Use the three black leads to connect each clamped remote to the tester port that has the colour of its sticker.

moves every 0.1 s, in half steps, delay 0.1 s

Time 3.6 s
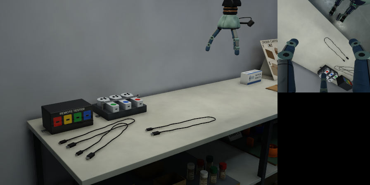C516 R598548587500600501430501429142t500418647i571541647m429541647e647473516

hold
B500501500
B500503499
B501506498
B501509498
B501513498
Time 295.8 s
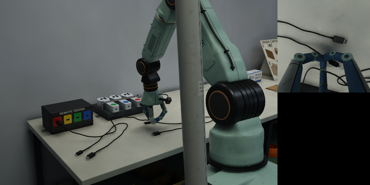C516 R518622553513599504404514477000t500494632i507502634m494502633e537492503

R491484513500550500500
R490486515500550500500
R487490516500550500500
R485492517500550500500
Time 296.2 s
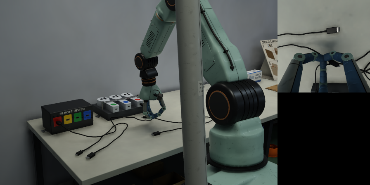C516 R516618556514599499402514514000t500494632i507502634m494502633e537493504

R479494519500550500500
R474496525500550500500
R466498537500550500500
R457498550501546498500
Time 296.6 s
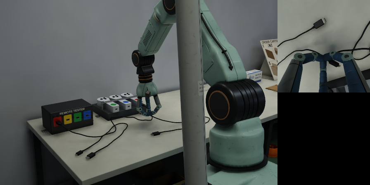C516 R512617560512599493414514550000t500494632i507502634m494502633e536497508

R452502554500538500500
R458506553500528500500
R467506544500516500500
R478504531502506501500
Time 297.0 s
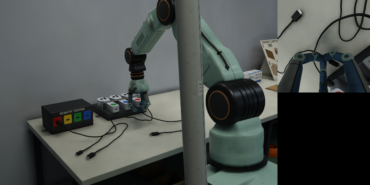C516 R502617571511599490433515573000t500494632i507502634m494502633e531506515

R487502516502502501500
hold
hold
hold
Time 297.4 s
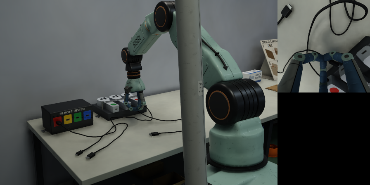C516 R499618575511599490435515575000t500494632i507502634m494502633e530510518

R500500504504498502500
R500500509505494503500
R499498511505494503500
R497498510
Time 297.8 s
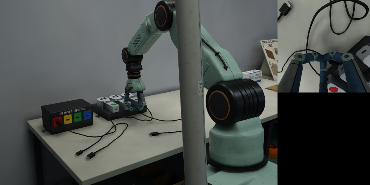C516 R499618576510599492434512574000t500494632i507502634m494502633e530510517

R497500505502498501500
hold
hold
hold
